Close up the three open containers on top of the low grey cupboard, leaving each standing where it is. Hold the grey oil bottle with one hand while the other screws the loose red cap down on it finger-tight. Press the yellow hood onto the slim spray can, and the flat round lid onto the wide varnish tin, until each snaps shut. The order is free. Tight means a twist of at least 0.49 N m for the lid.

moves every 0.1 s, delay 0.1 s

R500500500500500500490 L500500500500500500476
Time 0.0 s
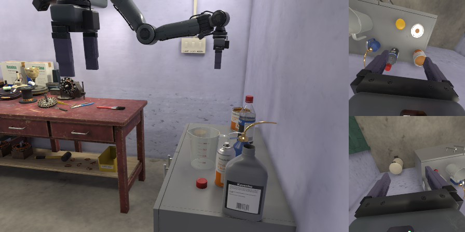C518 R449521390500600500517500599094e382424392 L553539557500600500517500598094e467502580

R503501504500500499500 L499501500
R508502509500499497500 L498502500500500499500
R516505519500499495500 L497504500500499497500
R525508529500499492500 L495507499500498495500
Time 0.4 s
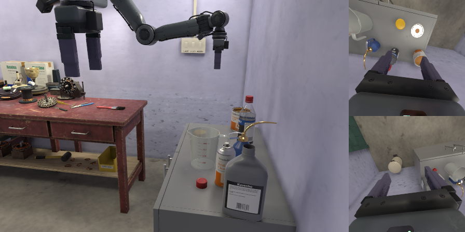C518 R453522394504600500516499599084e383425392 L552540557502600500517500599070e466504580

R531510536499498490500 L493510500500498495500
R533510539499498489500 L492510500499498495500
R535509540500498489500 L492509499499498494500
R535510540500498489500 L492510499500498494500
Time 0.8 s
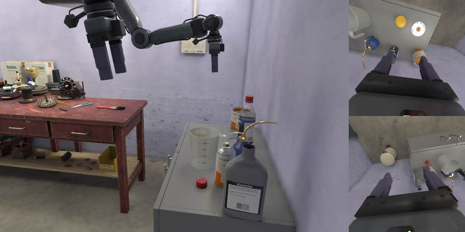C518 R467526411519598499513498599084e388434391 L548544556511599499513499599070e459509583

R534510540500497489500 L492510500500498494500
R534510540500497489500 L493510500499499494500
R534509539500498489500 L492510499499499494500
R534509540499498489500 L492509499500498494500
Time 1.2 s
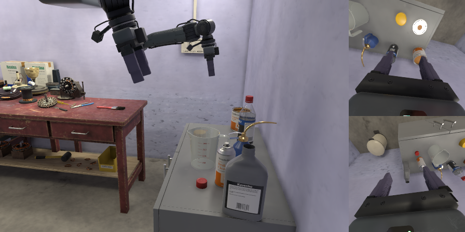C518 R483531428536593500509497600084e396449391 L545549556520598499511499599070e452513588

R534509540499498489500 L492509499500498494500
R534509540500498489500 L493510500499498494500
R533509539500498488500 L493510500499498494500
R533510539499498488500 L492509499500498494500
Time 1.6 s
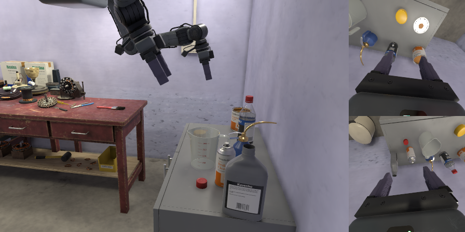C518 R498535446551586501505496600084e406466396 L542553556529596499508499600070e446516595

R533509539499498489500e519531517 L492509500500498495500
R534508539500498489500e518529518 L492510500499498495500
R534508539500498489500e516529520 L493509499499498494500
R532510540499498489500e516527521 L492509500500499494500
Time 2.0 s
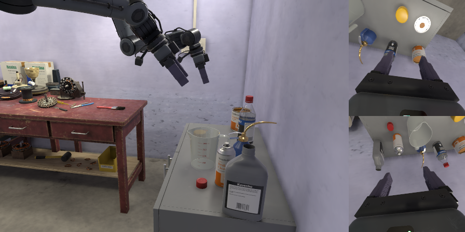C518 R513539464564577502502496600084e414480405 L538557555537593500504499600070e441517603

R533509539499498488500 L493509500500499494500
R534508539500497488500 L492510499499498494500
R533508539500497488500 L491509499499498494500
R533508539499498488500e528517529 L492508500500498494500
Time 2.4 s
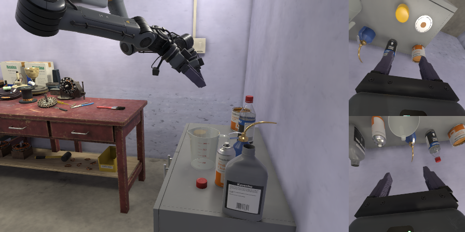C518 R528543482576565504497497600084e424490416 L534561555546589500502499600070e440515613

R534508539499498488500e531515532 L493509500500498494500
R534507539499498488500e530513535 L493509500499498494500
R532508538499498488500 L492509499499499495500
R531507537499497489500 L492509500500499495500
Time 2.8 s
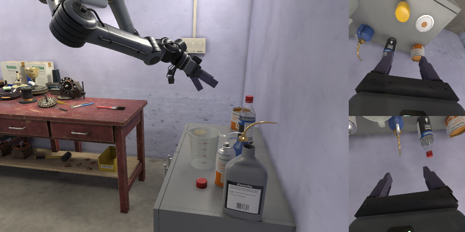C518 R543546499586551505494499600084e437496432 L531565555553585501499500600070e442513622

R525506530500498491500 L494507500500498496500
R517504520500499493500 L496504501500499497500
R509502509 L497503500
R504501502
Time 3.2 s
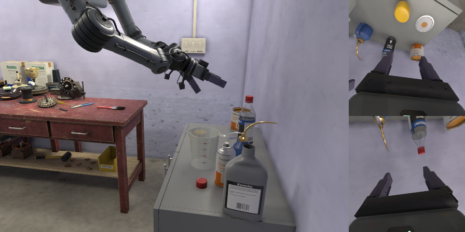C518 R551548509590542507492500600084e443499443 L529567555557582502497500600070e444511625

L500500499
hold
hold
B500495496
B500483486
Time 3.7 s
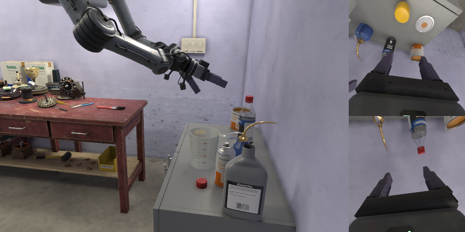C518 R551548509590542507492500600084e442499442 L529567555557582502497500600070e444511624

B500467474
B501455464
B502449460
B503451461
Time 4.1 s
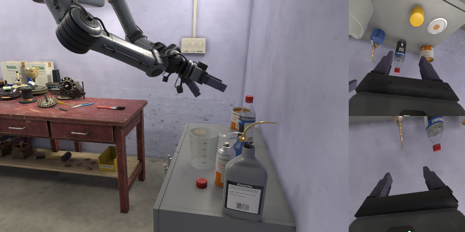C518 R545548480591542499501500600084e429499421 L527567528557582497506500600070e449511602

B502459467
B502471477
B501487489
B502491492
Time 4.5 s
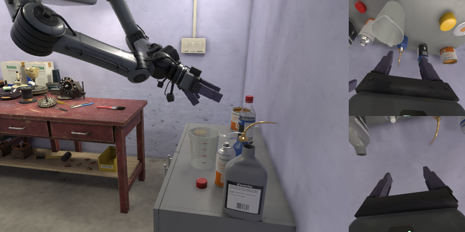C518 R537548450590543491510500600084e419499405 L523567499556582492515500599070e453511584

B505481484
L499500496499500500500 B508465472
R499499493499500500500 B511454462
B512450459
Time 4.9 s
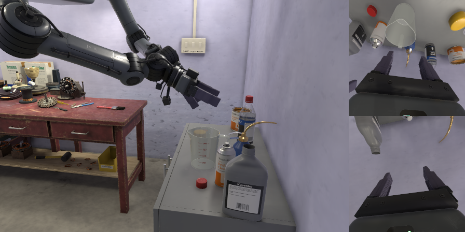C518 R532548431589542485516500599084e409499390 L522567481556582488521500598070e456511566

B511453462
B509462470
R500501502 B505476481
hold
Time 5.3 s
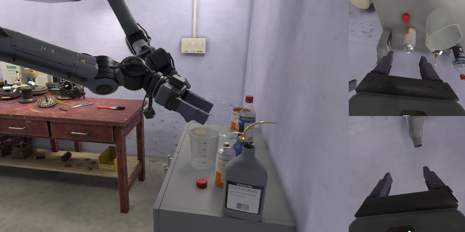C518 R521548396587542476526500597084e396499371 L515567447554582482531500595070e460511542

hold
hold
L500500499
hold
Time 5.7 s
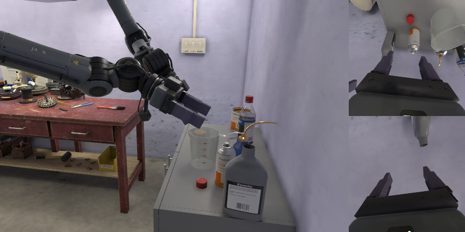C518 R520548397587542476526500596084e396499372 L515567447554582482531500595070e459511542

hold
hold
R500502500 L500502500
R500507500e500507500 L500507500e500507500
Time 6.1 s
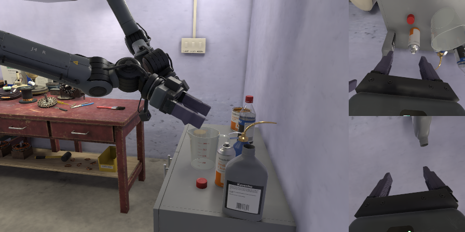C518 R520548396587542476527500596084e396499372 L515567447554582482532500595070e459511542

R500513500e500514499 L500513500e500514500
R499518500e500519499 L499518500e500519500
R500522500e500521501 L500522500e500520500
R500525500e500522502 L500525500e500521499
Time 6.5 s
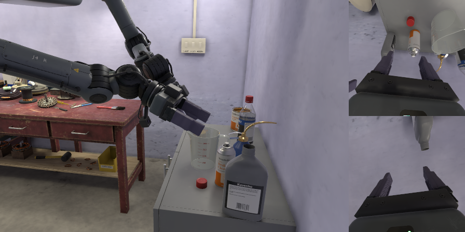C518 R520555396587542476527500596084e396507372 L515574447554582482532500595070e459518542

R500524500e500521502 L500524500e500521499
R500522500e500520501 L500521500e500520500
R500520500e500520500 L500520500e500520500
R500518500e500520499 L500519500e500520500
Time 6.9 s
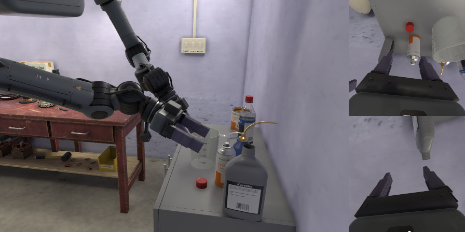C518 R520566396587542476527500596084e396516372 L515584447554582482531500595070e459527542

R500519499e500520499 L500519500e500520500
R500520499e500520500 L500520500e500520500
R500520500e500520500 L500520500e500520500
R500520501e500520500 L500520500e500520500
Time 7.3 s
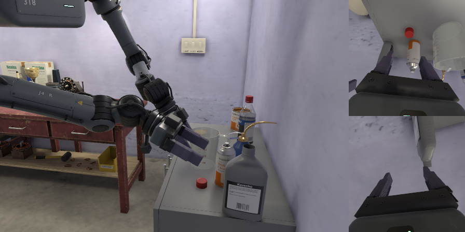C518 R520574396587542476527500596084e396525372 L515593447554582482532500595070e459536542

R500519500e500520500 L500519500e500520500
R500520500e500520500 L500519500e500520500
R500521500e500520500 L500520500e500520500
R500520500e500520500 L500520500e500520500
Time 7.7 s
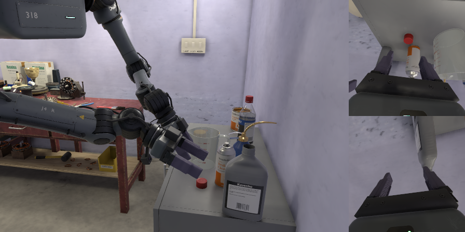C518 R520583396587542476527500596084e396534372 L515602447554582482532500595070e459545542

R500518500e500520499 L500519500e500520500
R500516500e500519498 L500516500e500520501
R500511500e500515497 L500510500e501516501
L500504500
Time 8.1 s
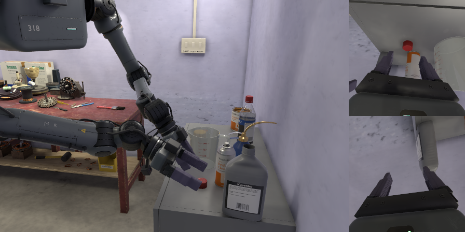C518 R520591396587542476527500596084e396542372 L515610447554582482532500595070e459554542

hold
hold
hold
hold
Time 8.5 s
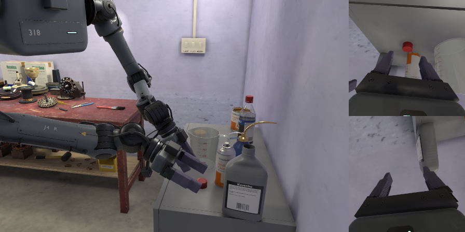C518 R520591396587542476527500596084e396542372 L515610447554582482532500595070e459554542

L505507498
L512515497
L519523495
L522528494
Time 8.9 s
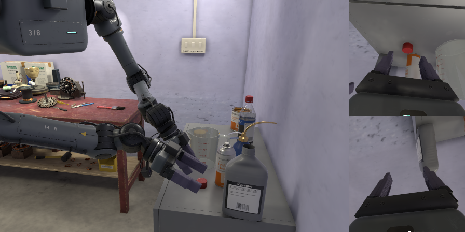C518 R520591396587542476527500596084e396542372 L519615446554582482531500595070e459555538

L519527494
L514522496
L508515498
L505509499
